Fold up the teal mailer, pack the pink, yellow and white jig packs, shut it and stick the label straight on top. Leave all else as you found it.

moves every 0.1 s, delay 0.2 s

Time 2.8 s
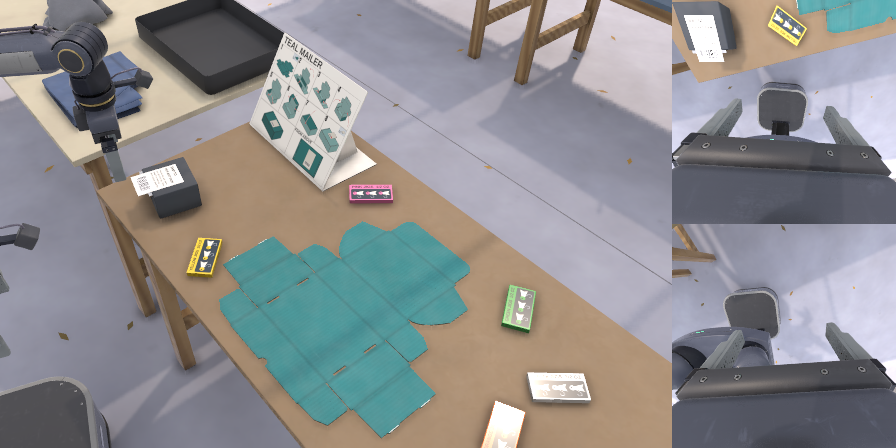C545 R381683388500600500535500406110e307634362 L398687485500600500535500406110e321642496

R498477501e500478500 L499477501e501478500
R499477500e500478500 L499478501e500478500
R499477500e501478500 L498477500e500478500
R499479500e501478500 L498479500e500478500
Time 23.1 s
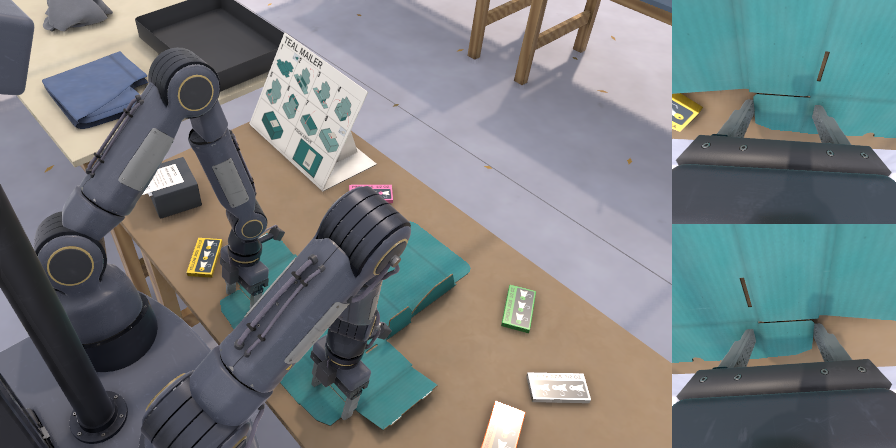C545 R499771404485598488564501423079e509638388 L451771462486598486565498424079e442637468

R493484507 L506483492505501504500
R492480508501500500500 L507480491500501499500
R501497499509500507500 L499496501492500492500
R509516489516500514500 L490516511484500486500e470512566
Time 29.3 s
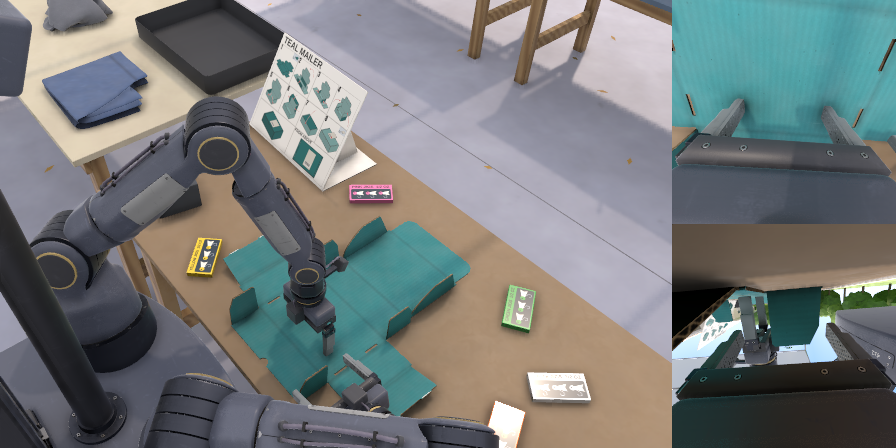C545 R493758411438520576422500437110e536676332 L488771442500600500564500423104e458641440

R511488510503500502500 L499507500500500500503
R514482511505500503500
R520481516507500503500
R524481519509501502500
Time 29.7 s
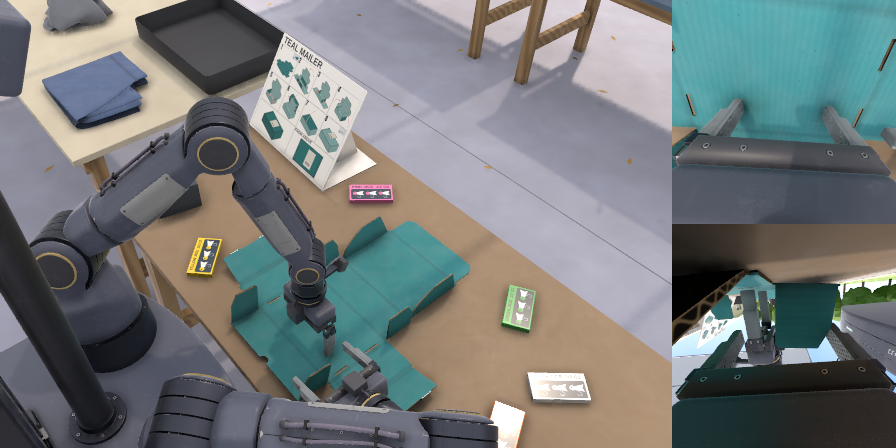C545 R495755416437516576423500436110e537677335 L489771442500600500564500423107e458641440

R527485522509501499500
R528490523507501495500 L497507500
R527497523506501493500
R526502522505501492500
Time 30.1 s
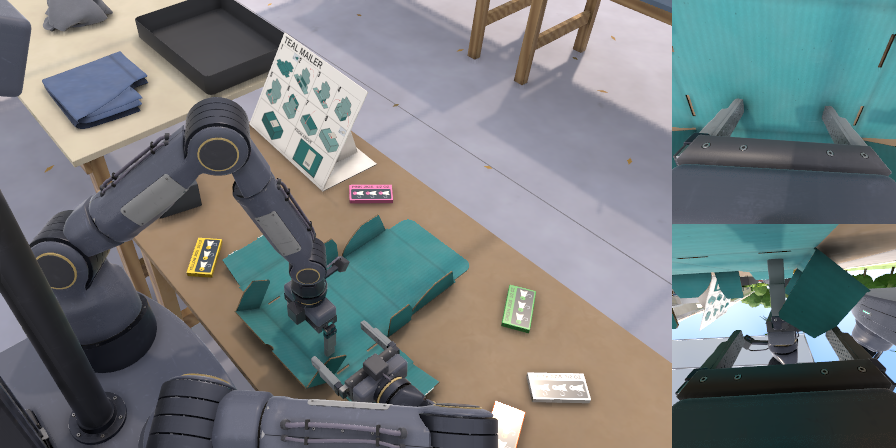C545 R504748423437506577423505436110e537678337 L489771442500600500564500423106e458641440

R523506520506501491500
R522508518505501491500
R525504521498501494500
R528499524491501497500
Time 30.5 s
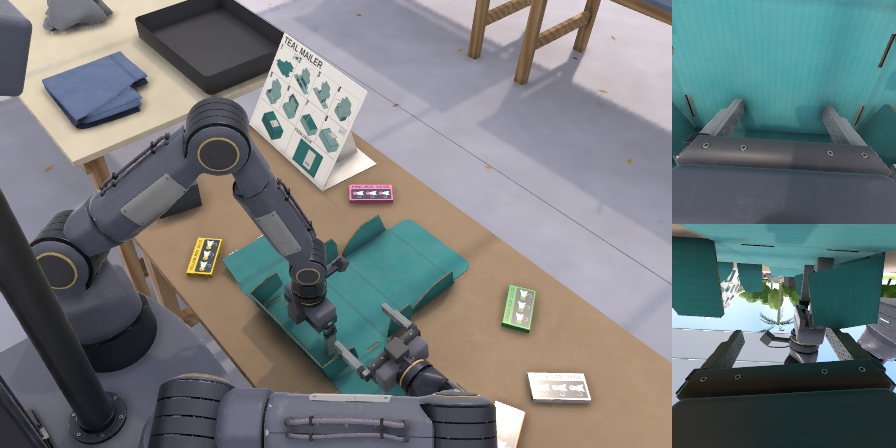C545 R514748432438506578424516437110e538680342 L489771442500600500564500423106e458641440

R529498526487501500500
R525505522487502502500
R515520515490501503500
R504531505493501504500
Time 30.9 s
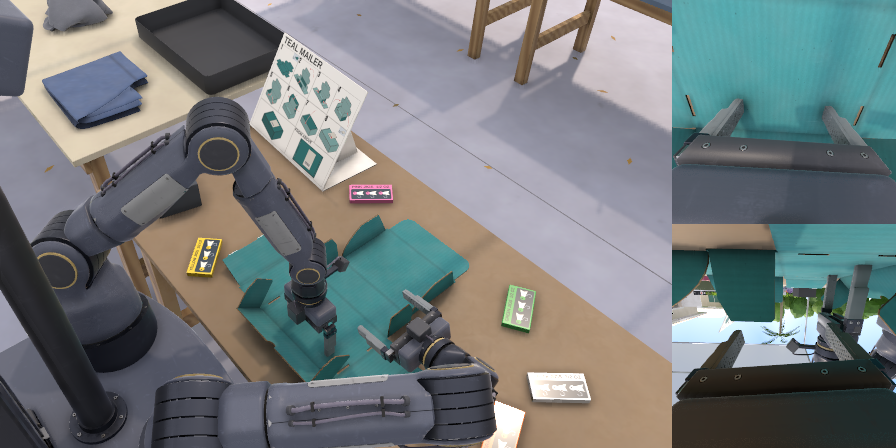C545 R526749442438517577423509436110e539679351 L489771442500600500564500423106e458641440

R495522497497501504500
R491505493500501502500
R487490489503500502500
R481485485504499504500
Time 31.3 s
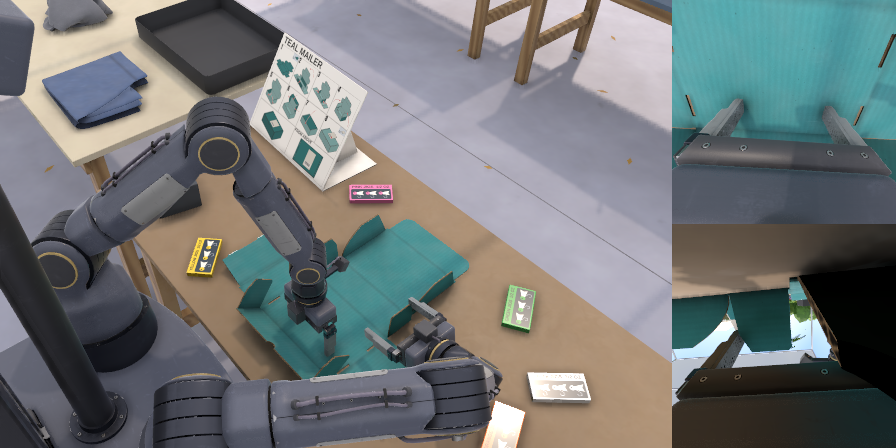C545 R528758443439520576422500437110e539685357 L489771442500600500564500423106e458641440

R477482482503499509500
R473481480500499512500
R506503506499500496500 L500500500
hold
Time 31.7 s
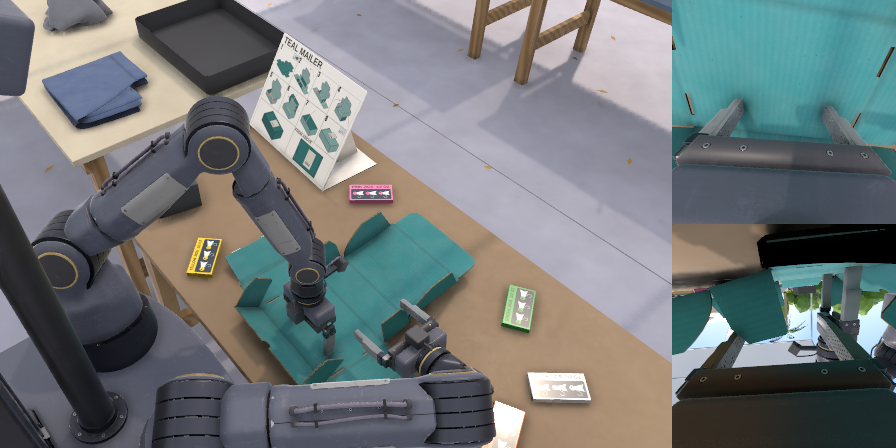C545 R522751438438511578422498438110e539682351 L488771441500600500563500423106e457640440

L501500501
R498498499500500500500
hold
R499499500
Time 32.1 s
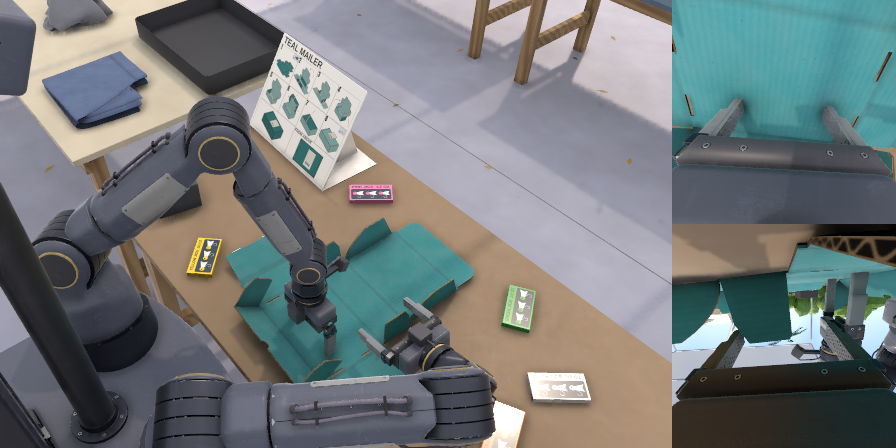C545 R525754440439515577422502438110e539682353 L489771441500600500564500423107e457640440

R499500500500500500472
R500502500 L499498501500502500500
R501504501498501499486 L499495503500505499500
R502506501497502499500 L503494506500505499500
R502507501497502499514 L507496508
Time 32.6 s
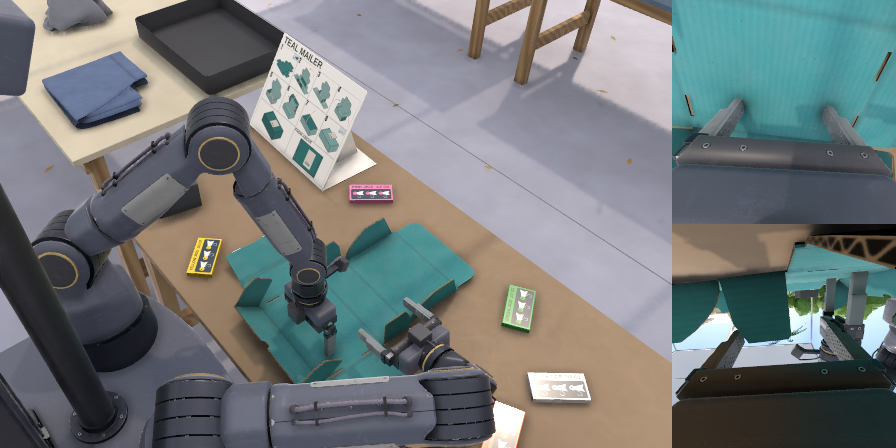C545 R525754440439515578422502438110e539683353 L489771442500600500563500422107e457640440

R503509501498501499500 L508501506
R503508502498501499500 L504506503
R501506501498501499500 L501508501
R498503499 L500508501
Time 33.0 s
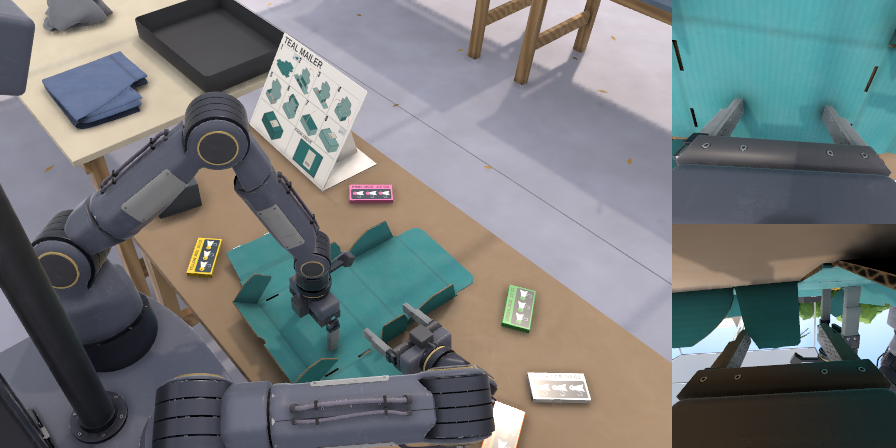C545 R527757441441518578420501440099e539683353 L492770444501600500559500420107e457640442

R496500498 L499507500
R496499498
R495496497501500501500
R494493496
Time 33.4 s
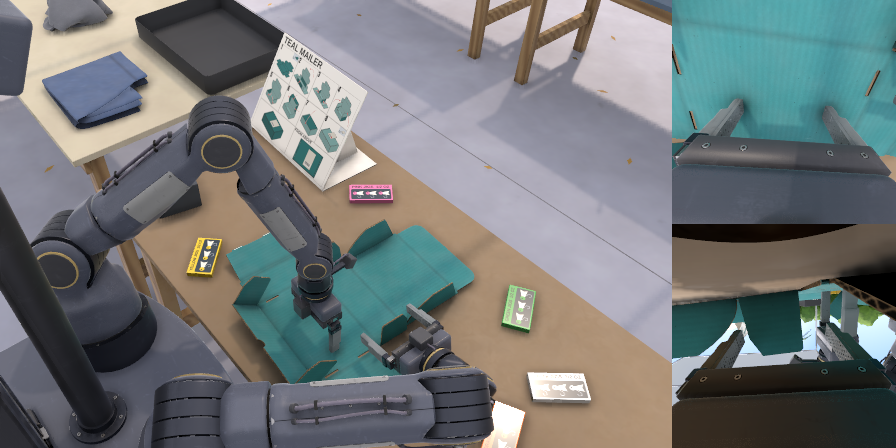C545 R527759440441520579420500440110e539683354 L492771444500600500559500420107e458642443

R494492496502500501500
R494492496502500501500
R495494497
R497496499501500501500
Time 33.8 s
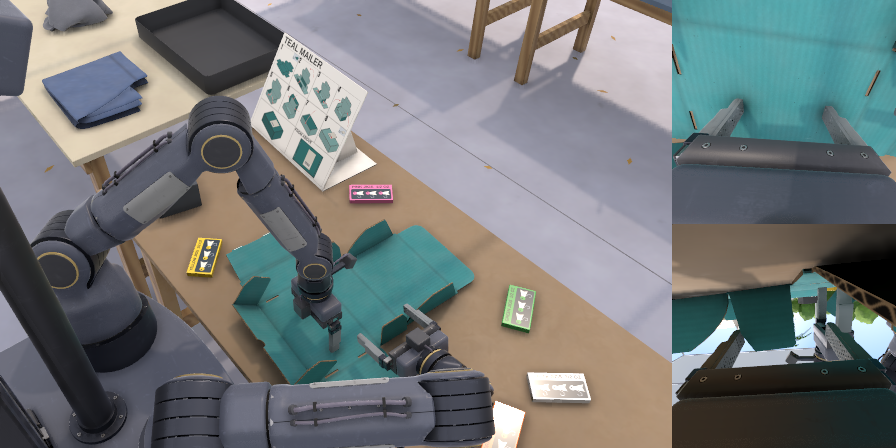C545 R525757439441518579420500440110e539682352 L492771444500600500559500420107e458642443

hold
hold
hold
hold
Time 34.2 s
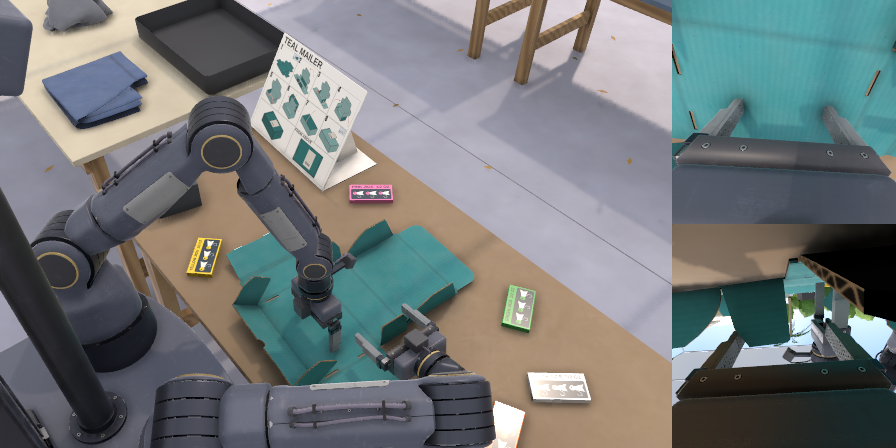C545 R524755438441516579420500440110e539682350 L492771444500600500559500420107e458642443

hold
R499499501
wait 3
R500503502498502498500 L499508500
R502507503496503497500 L500510501
R502511503497503498500
R501512501
